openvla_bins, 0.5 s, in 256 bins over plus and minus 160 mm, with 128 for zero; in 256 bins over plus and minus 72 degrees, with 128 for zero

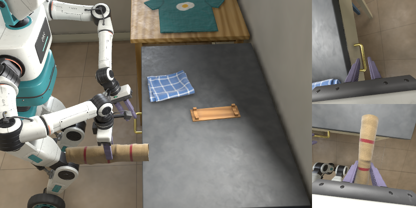R -179 184 1374, 1 70 72, 1 72 -70, 41. L -119 59 1666, 39 70 60, -92 28 26, 29. Base. Camera 1962, -1 -70 -72

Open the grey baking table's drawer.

128 128 128 128 128 128 62 142 153 149 128 128 128 58 128 128 128
